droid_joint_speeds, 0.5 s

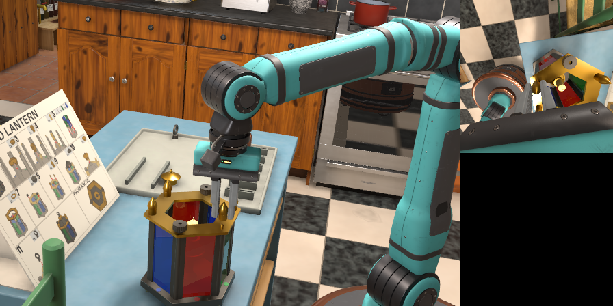R joints -20 -4 103 0 82 128, 576 193 211, -1 0 -100, 95 -30 -1, 17. Camera 789 1118 731, -21 -89 -39, -98 19 8

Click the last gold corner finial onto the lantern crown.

[0.00, 0.00, 0.01, 0.00, -0.01, 0.00, 1.00]
